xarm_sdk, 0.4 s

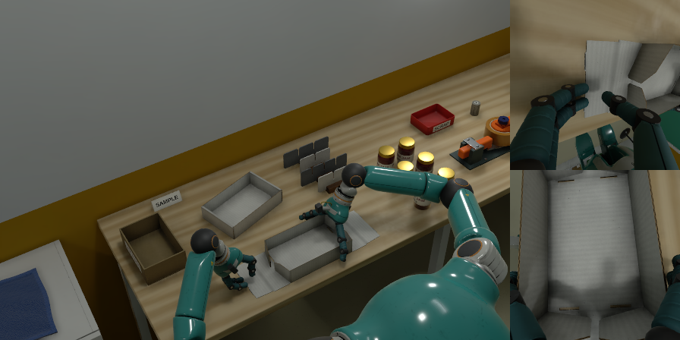R 529 -93 18, 2 48 -88, 100 -6 -1, 126, tips 0 -102 125, 12 102 129, -12 101 129. L 529 173 32, -3 -45 -89, -2 -89 45, 18, tips 0 18 145, 12 -17 146, -12 -17 146. Camera -514 709 1444, 66 -37 -65, -54 -84 -6
right.set_servo_cartesian([528.9, -93.4, 17.5, -179.1, -28.7, 86.2])
right.set_gripper_position(850)
right.move_thumb(0.0, -102.3, 125.2)
right.move_index(11.5, 102.2, 128.9)
right.move_middle(-11.5, 101.4, 129.1)
left.set_servo_cartesian([528.6, 172.6, 32.1, 153.0, 0.9, -1.7])
left.set_gripper_position(120)
left.move_thumb(0.0, 18.2, 145.2)
left.move_index(11.5, -16.8, 146.4)
left.move_middle(-11.5, -16.5, 146.4)

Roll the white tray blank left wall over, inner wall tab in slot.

right.set_servo_cartesian([528.9, -93.5, 2.5, -178.4, -29.3, 85.9])
right.move_thumb(0.0, -101.7, 125.7)
right.move_index(11.5, 102.4, 128.6)
right.move_middle(-11.5, 104.5, 126.1)
left.set_servo_cartesian([531.2, 172.0, 26.7, 153.0, 1.0, -1.7])
left.set_gripper_position(124)
left.move_thumb(0.0, 18.4, 145.1)
left.move_index(11.5, -16.9, 146.5)
left.move_middle(-11.5, -17.4, 146.4)
